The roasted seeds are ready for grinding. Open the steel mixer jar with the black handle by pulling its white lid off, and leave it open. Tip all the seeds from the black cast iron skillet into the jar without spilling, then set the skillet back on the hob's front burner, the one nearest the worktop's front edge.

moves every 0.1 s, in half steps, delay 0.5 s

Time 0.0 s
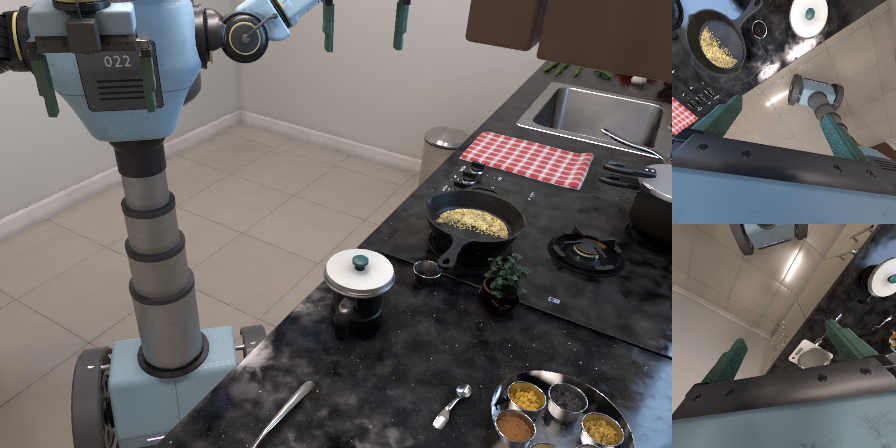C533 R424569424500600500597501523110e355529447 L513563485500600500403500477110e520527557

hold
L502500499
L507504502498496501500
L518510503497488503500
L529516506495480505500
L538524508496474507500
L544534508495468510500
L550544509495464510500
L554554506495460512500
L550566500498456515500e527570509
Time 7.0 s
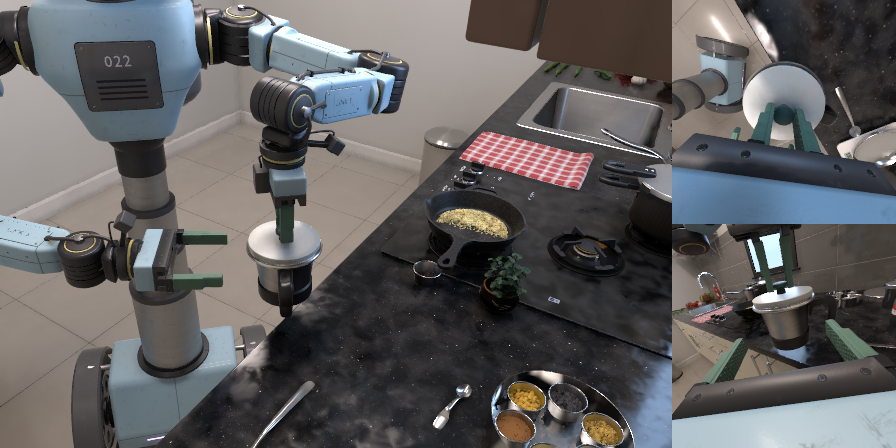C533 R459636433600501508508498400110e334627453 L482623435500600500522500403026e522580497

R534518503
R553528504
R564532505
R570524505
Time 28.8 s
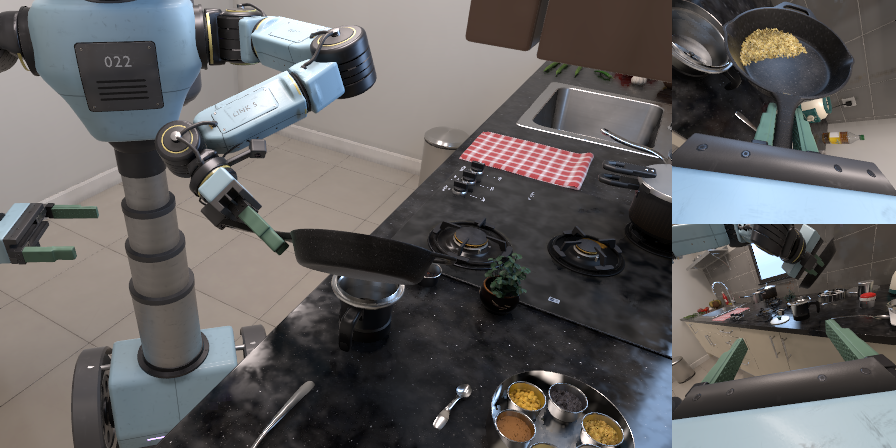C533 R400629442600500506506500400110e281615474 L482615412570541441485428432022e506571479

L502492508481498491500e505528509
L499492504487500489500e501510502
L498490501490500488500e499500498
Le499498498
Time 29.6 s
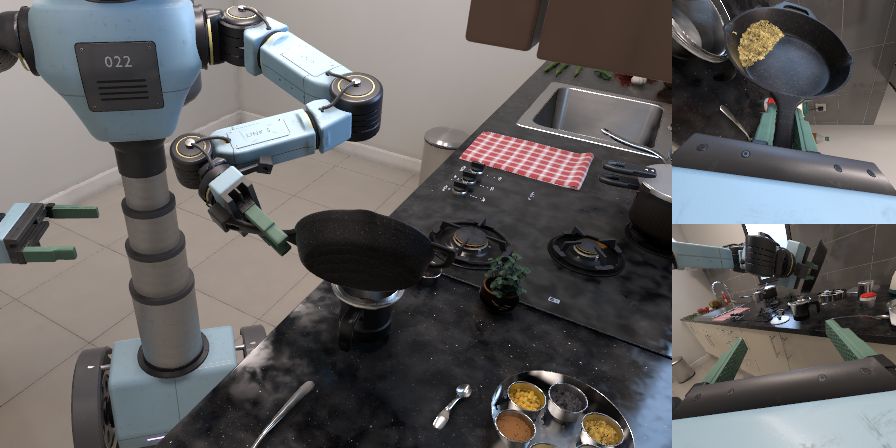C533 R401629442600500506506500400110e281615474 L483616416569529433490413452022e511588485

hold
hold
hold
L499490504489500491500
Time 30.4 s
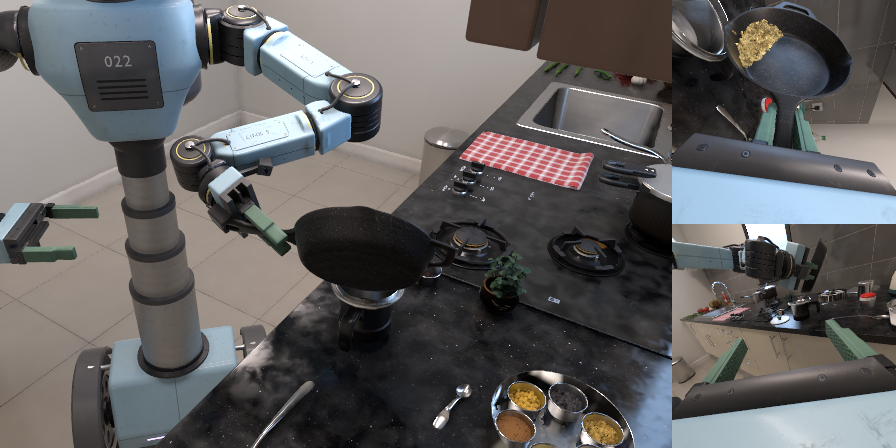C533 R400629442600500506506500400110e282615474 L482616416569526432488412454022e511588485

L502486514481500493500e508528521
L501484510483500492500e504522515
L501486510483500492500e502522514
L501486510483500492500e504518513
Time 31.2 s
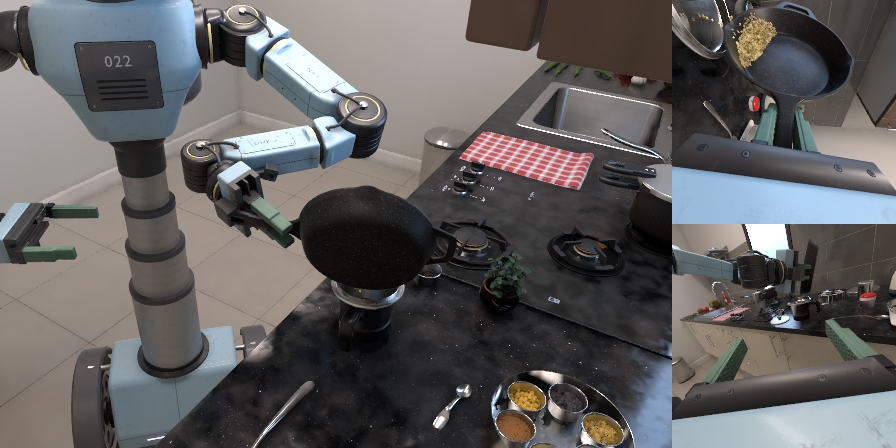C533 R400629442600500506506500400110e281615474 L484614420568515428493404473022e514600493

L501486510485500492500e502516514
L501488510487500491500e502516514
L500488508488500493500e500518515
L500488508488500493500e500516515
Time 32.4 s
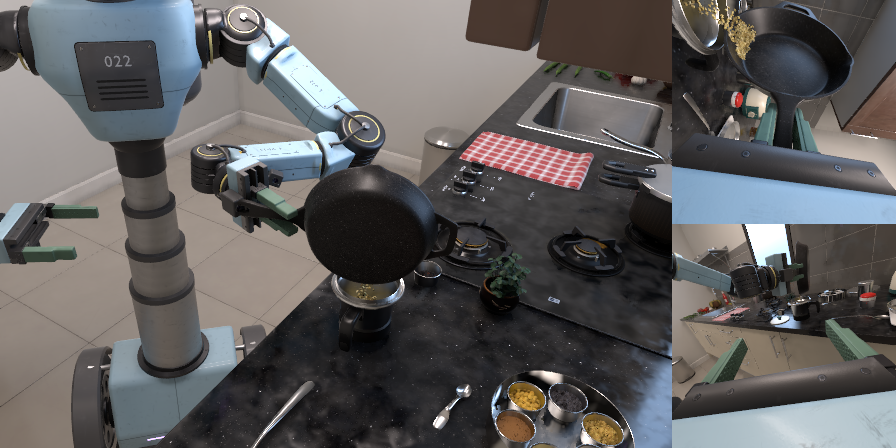C533 R400629442600500506506500400110e282615474 L485611426568502426499400496022e514614504

hold
hold
hold
hold
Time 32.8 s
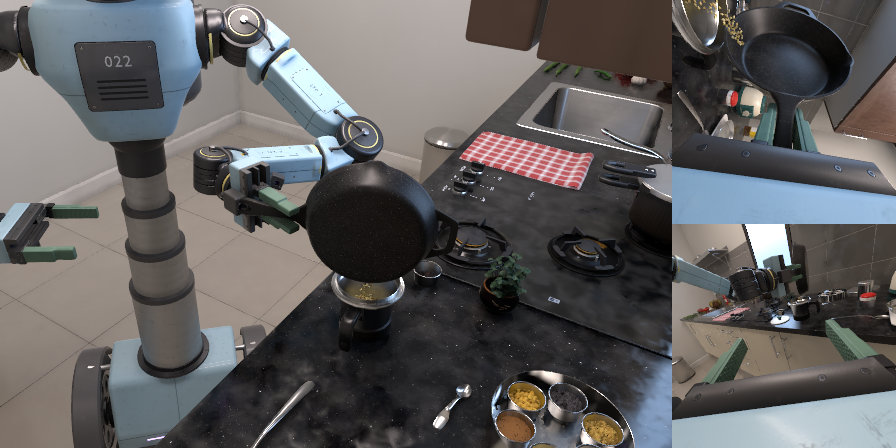C533 R401629442600500506506500400110e282615474 L486611428568500426500400501022e513616506

L498488501
L498486501
hold
hold
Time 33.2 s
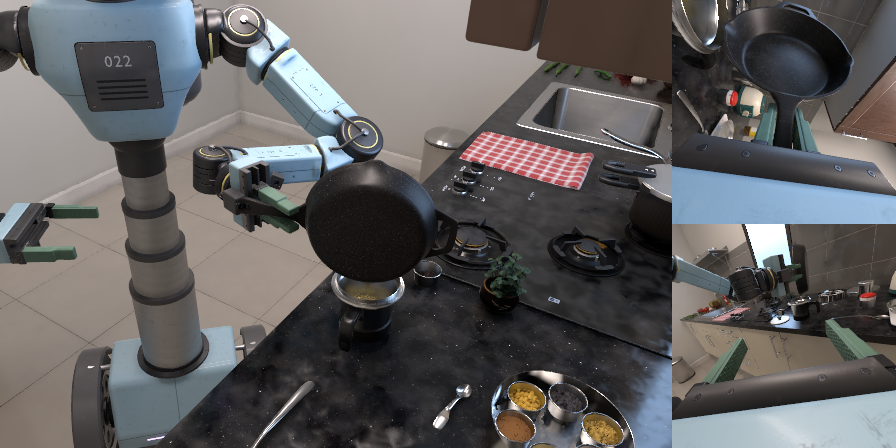C533 R401629442600500506506500400110e282615474 L486611428568500426500400501022e513616506

L499494496503500489500
L497496488511500487500e493506496
L492496479518500484500e485512490
L490498474526500482500e479514483
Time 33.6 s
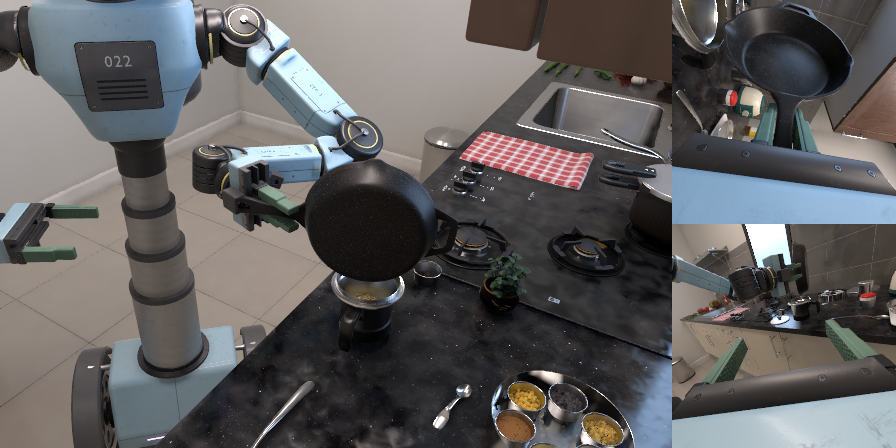C533 R400629442600500506506500400110e281615474 L485610428568500426500400501022e513616505

L491500469530500481500e471518479
L491502469532500481500e465522479
L490502472532498481500e458522477
L490500474532498481500e463510471
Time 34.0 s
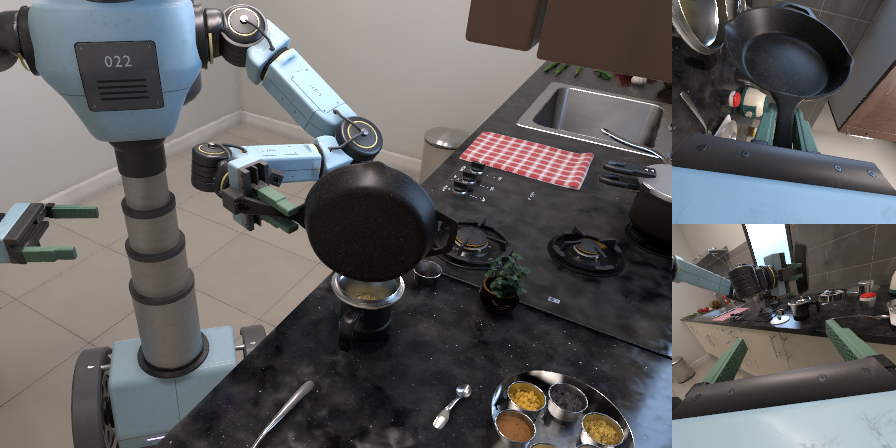C533 R401629442600500506506500400110e281615474 L485611426568503426499400495022e512617505

L491498476534500480500e473494464
L493492477534500480500e482480459
L495488481532498481500e484474459
L498486486532498481500e485472463
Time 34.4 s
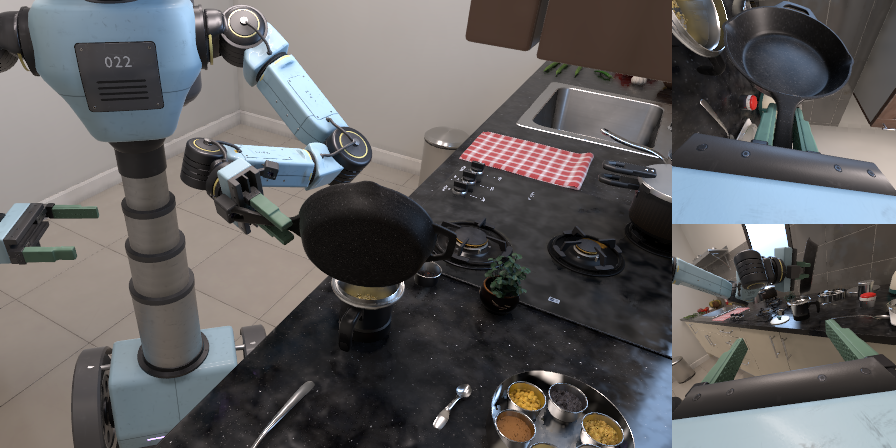C533 R401629442600500506506500400110e281615474 L484613420568516428493404471022e506621501

L513486501531494483500e477496477
L530488516530488487500e442546500
L548496538527482492500e409580518
L564502557524476495500e405576525
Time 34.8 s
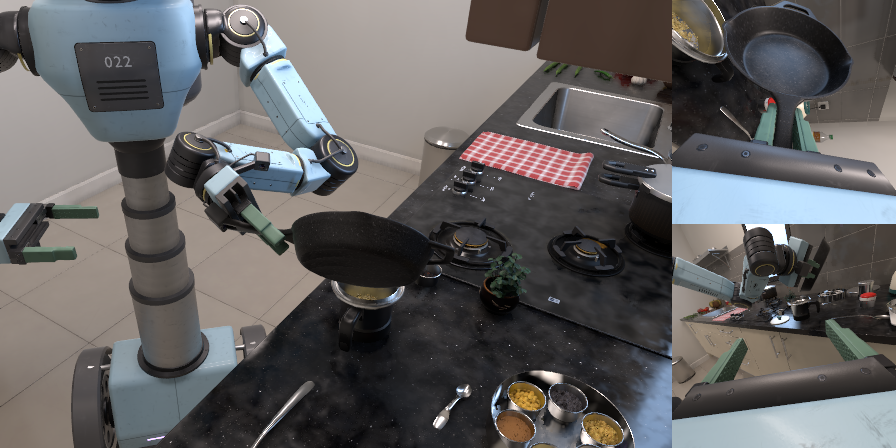C533 R401629442600500506506500400110e281615474 L482614413570532436486419443022e498620491

L576504570522472496500e419554521
L581502573520470496500e435534514
L582502574518470497500e452518507
L580498575518470497500e468508503
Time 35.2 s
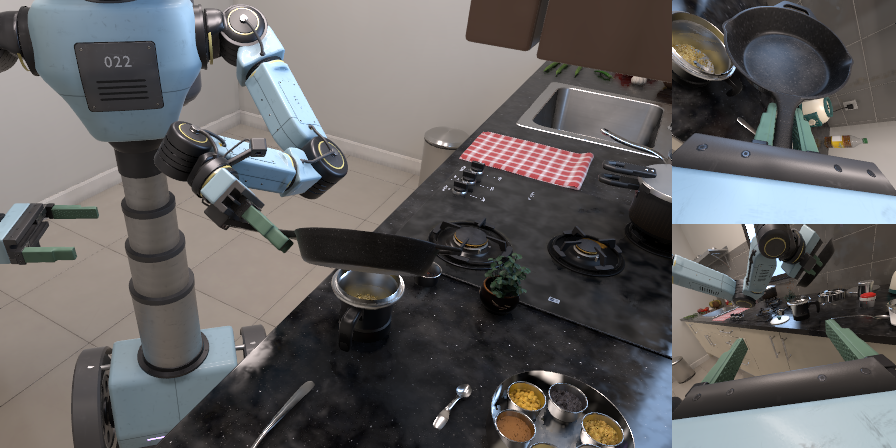C533 R401629442600500506506500400110e281615474 L486613414575544450487436424022e487628491

L579498573520472496500e480500497
L581496573520472496500e493494491
L581496573519470495500e505490488
L581494573521470494500e504486484
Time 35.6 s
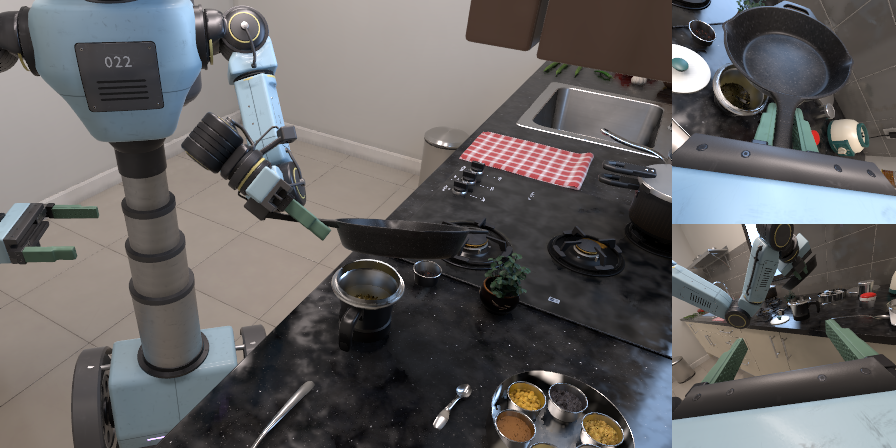C533 R401629442600500506506500400110e281615474 L501615426579554473505449414022e474636494

L579494573522472496500e500482479
L579492571522472496500e501478475
L579492571524470495500e506472469
L580494569526472495500e513468467
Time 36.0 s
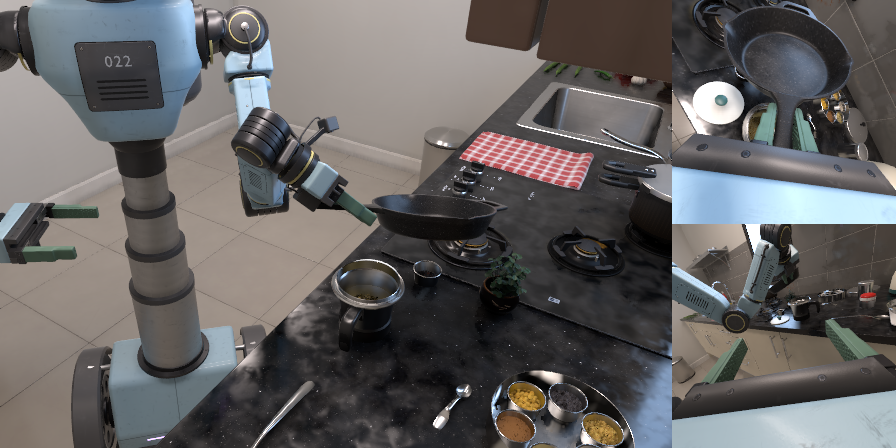C533 R400629442600500506506500400110e281615474 L519618442578563500528464411022e468637494

L576502563522472496500e517464466
L571512552518472497500e523460464
L556530530510474499500e523458464
L543546506504476499500e532464474
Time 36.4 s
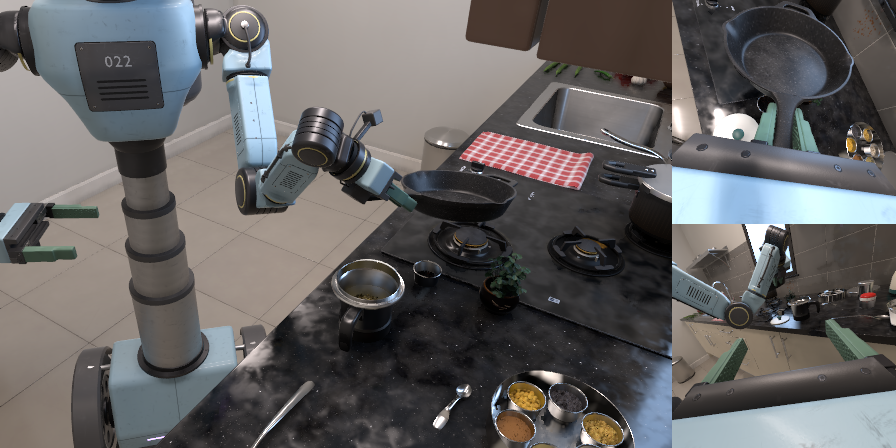C533 R401629442600500506506500400110e281615474 L536619457571566526550480416022e468634489

L533556491498478499500
L528556490497480497500
L521546492499488496500
L511534495501494498500
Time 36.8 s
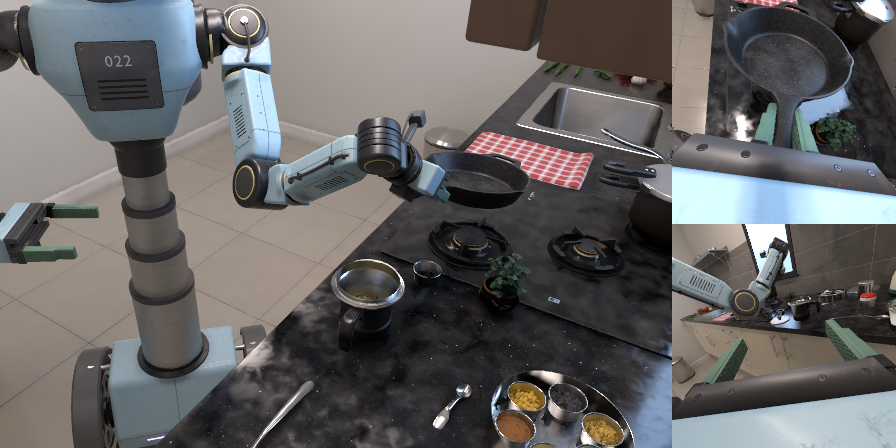C533 R401629442600500506506500400110e281615474 L553623471557565550569494428022e470626482

L500526494499498498500
L494524493494498502500
L491530492486500510500
L491532492482500516500
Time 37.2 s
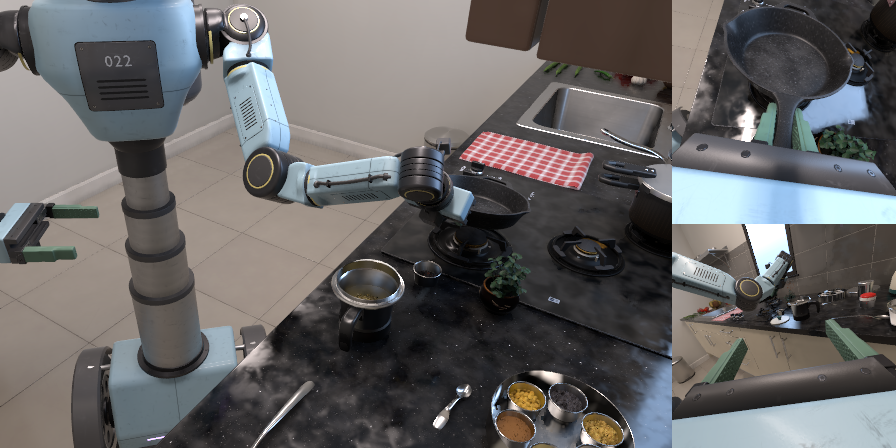C533 R401629442600500506506500400110e281615474 L561637471543571555581496442022e477620479

L493530491481500514500
L491528490481500514500
L491524492482500511500
L493520491486500508500
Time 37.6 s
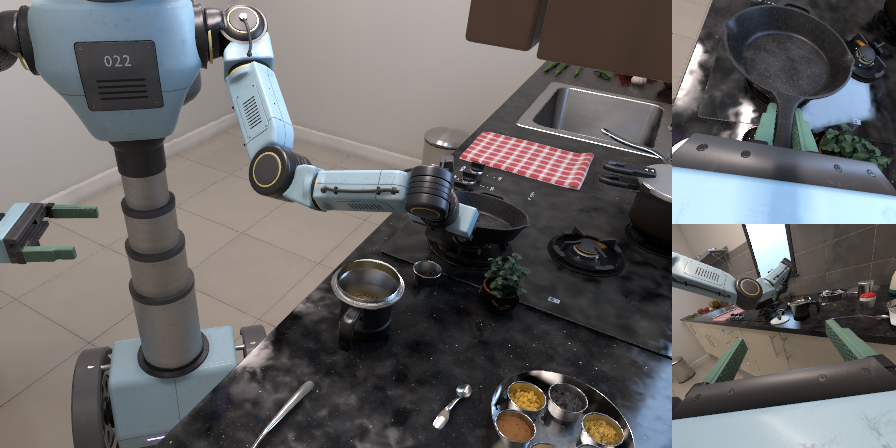C533 R400629442600500506506500400110e282615474 L562644469542573554582494444022e478620480

L495514495491502507500
hold
hold
hold
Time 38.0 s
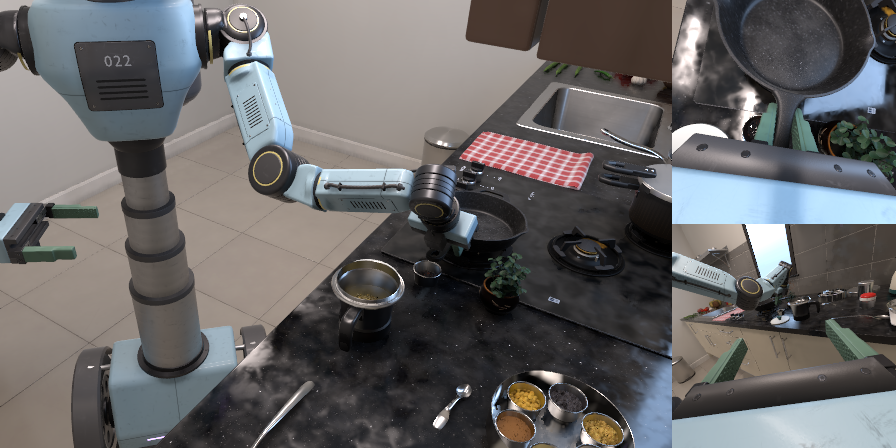C533 R400629442600500506506500400110e282615474 L561651467534583543583495444021e478620479

L498518499504500513534
hold
hold
hold
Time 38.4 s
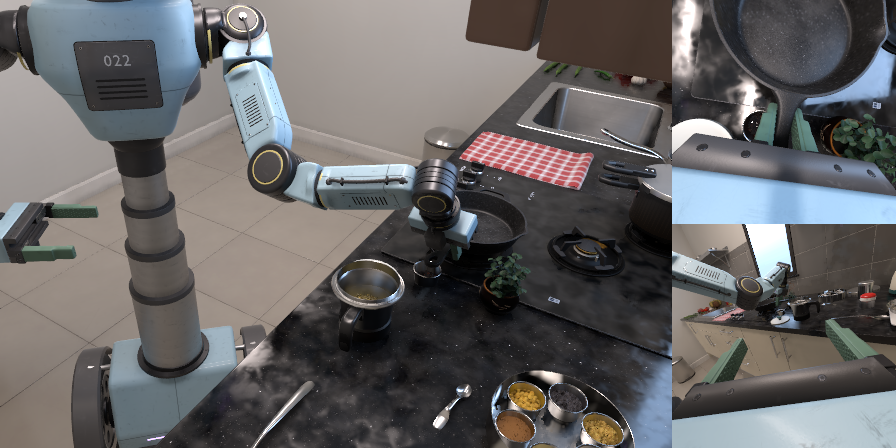C533 R400629442600500506506500400110e282615474 L560653467532587538583494444021e478619479

hold
hold
L500498500
L500484500
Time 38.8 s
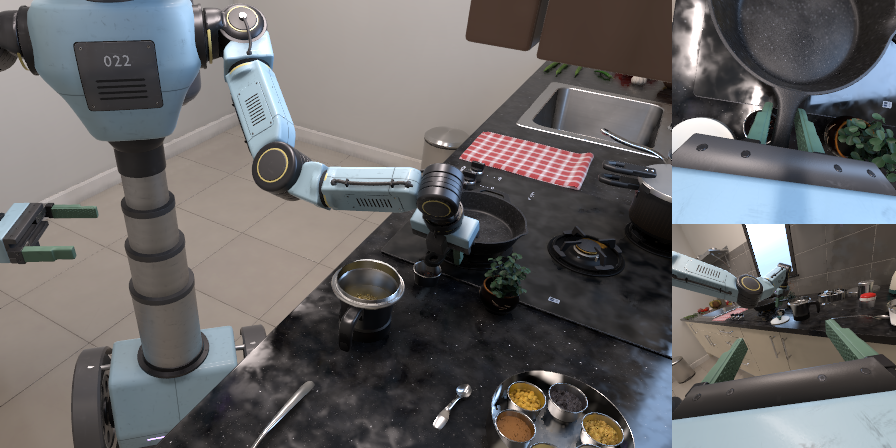C533 R400629442600500506506500400110e282615474 L560655466527588539583500444039e480618479

L500466500
L500446500
L500430500
L501422498e502464477
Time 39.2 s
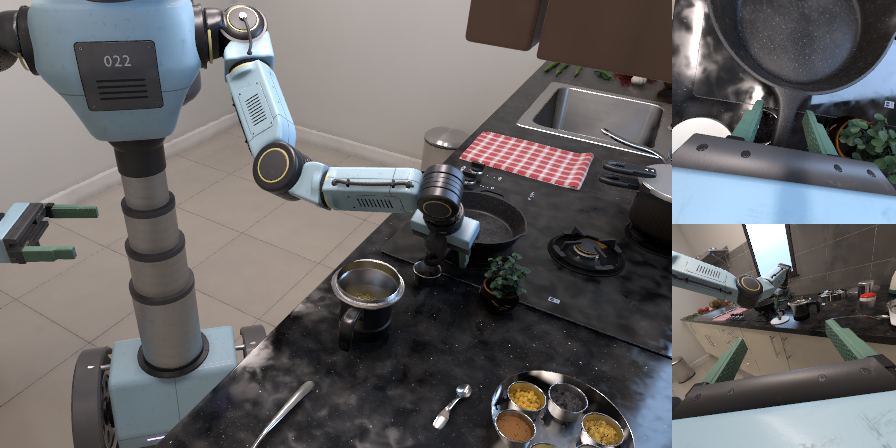C533 R400629442600500506506500400110e282615474 L560655466526588539583500444055e480618479

L502424499e498454471
R500500500 L499438498e497458476
L500456500e497468482
L500478500e497482490
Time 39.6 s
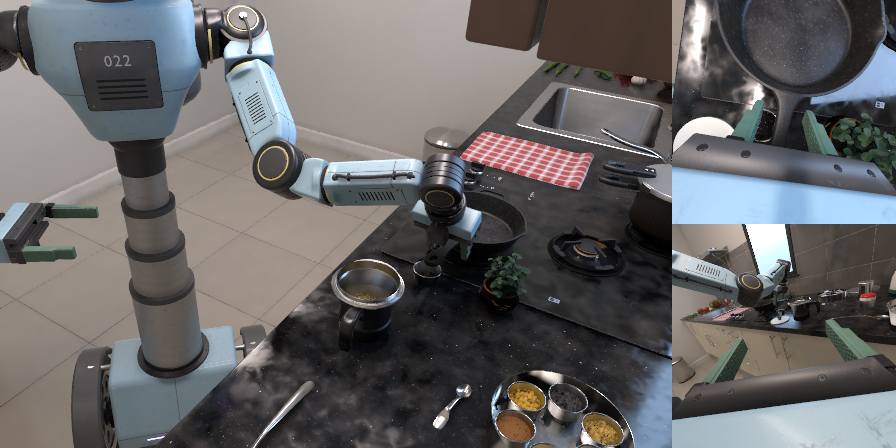C533 R400629442600500506506500400110e282615474 L560648466526588539583500444055e481616478

hold
hold
hold
hold
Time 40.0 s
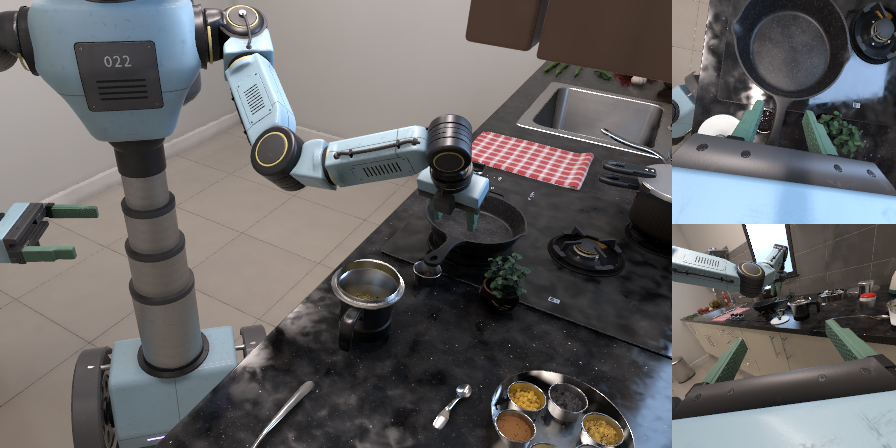C533 R400629442600500506506500400110e281615474 L560633466526588539583500444055e481608473

hold
L500504500
hold
L502504499
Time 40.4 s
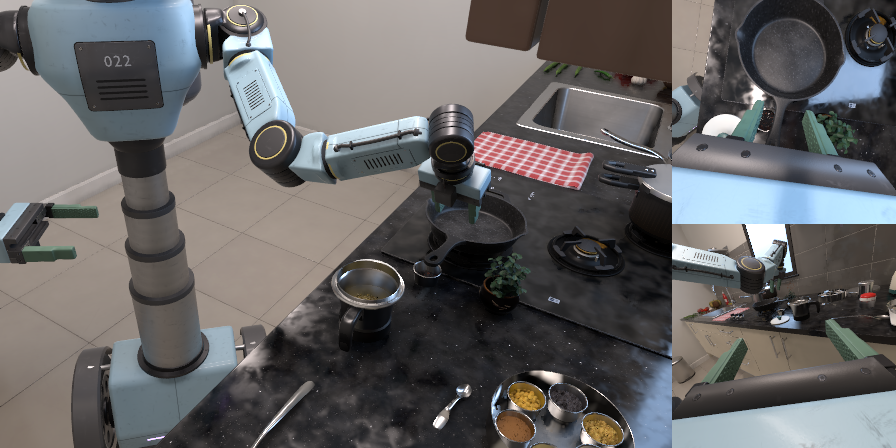C533 R400629442600500506506500400110e281615474 L560630466526588539583500444055e480605471

hold
L500500500
hold
hold
hold
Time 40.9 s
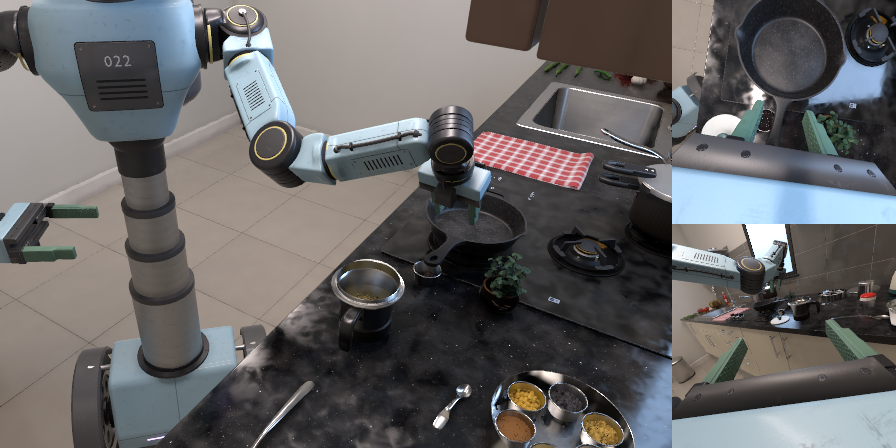C533 R400629442600500506506500400110e281615474 L560631466526588539583500444055e480606472

hold
hold
hold
hold
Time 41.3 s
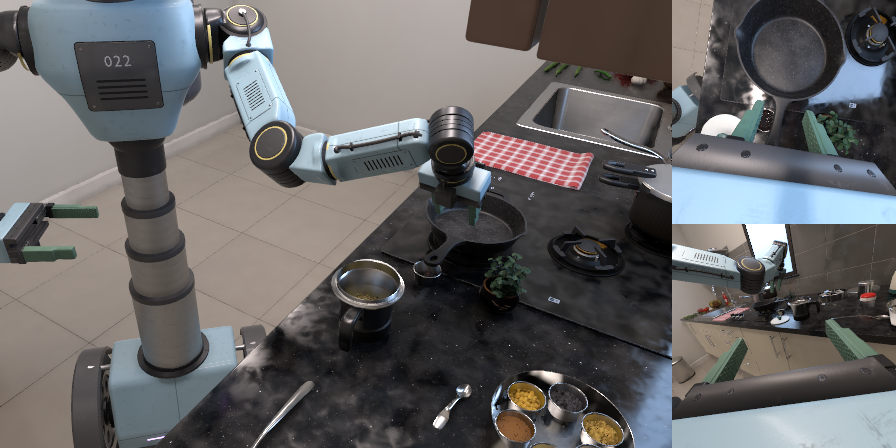C533 R400629442600500506506500400110e281615474 L560631466526588539583500444055e480606472

hold
hold
hold
hold
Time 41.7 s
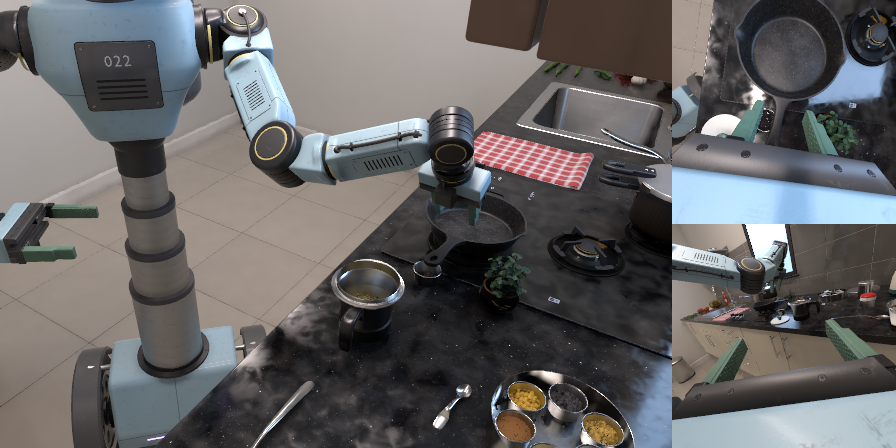C533 R400629442600500506506500400110e281615474 L560631466526588539583500444055e480606472

done
